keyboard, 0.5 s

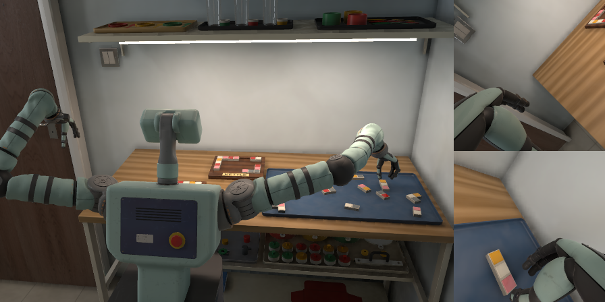R 575 738 1348, -3 100 -1, 98 3 19, 31, tips 13 18 105, 18 61 106, 4 62 106. L -587 550 1346, 0 100 0, -14 0 -99, 81, tips 13 10 103, 18 -89 104, 3 -90 105. Base. Camera 1643, -1 41 91, 100 3 0

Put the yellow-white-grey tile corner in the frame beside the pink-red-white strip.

R> d77 f18 s87 i1 q3 l1 x1
